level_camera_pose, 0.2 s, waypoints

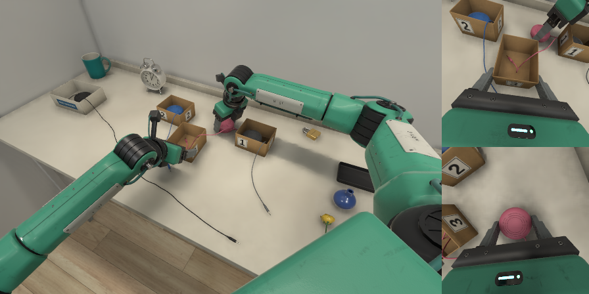R 15 554 652, -18 96 21, 76 0 65, 70. L -129 527 508, 31 64 70, 91 0 -41, 88. Camera 1351, 0 72 70, 100 0 0
R504638413482596521576500565070 L468632377531564570591500459088

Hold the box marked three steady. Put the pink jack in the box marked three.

R504638413482596521576500565058 L468632377532564570591500459083
